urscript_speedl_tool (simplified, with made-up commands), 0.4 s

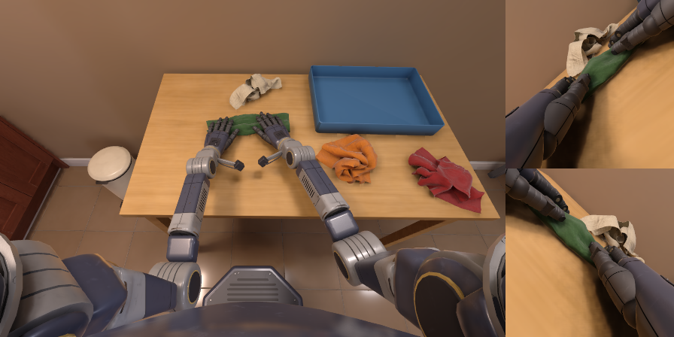R 58 702 524, -14 92 36, -34 -38 86, 31, tips 56 104 74, 27 143 96, 5 156 99, -18 145 97, -40 123 85. L -103 700 500, 6 92 38, -14 38 -91, 29, tips 56 -104 74, 27 -143 96, 5 -153 102, -18 -145 97, -40 -122 85. Base. Head 0 60. Camera 1521, 0 87 50, 100 0 0

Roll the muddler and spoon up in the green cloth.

right: speedl(in_tool([0.000, 0.000, 0.000, 0.00, 0.00, 0.00]), a=5)
right: rq_move(174)
right: set_thumb([-0.002, 0.000, 0.002])
right: set_index([0.001, 0.001, 0.002])
right: set_middle([0.001, -0.006, 0.007])
right: set_ring([0.000, 0.000, 0.000])
right: set_little([0.000, 0.000, 0.000])
left: speedl(in_tool([0.000, 0.000, 0.000, 0.00, 0.00, 0.00]), a=5)
left: rq_move(176)
left: set_thumb([0.000, 0.000, 0.000])
left: set_index([0.000, -0.003, 0.002])
left: set_middle([0.000, 0.000, 0.000])
left: set_ring([0.000, 0.000, 0.000])
left: set_little([0.000, 0.000, 0.000])
set_base([0.000, 0.000, 0.000])
set_head([0.00, 0.00])
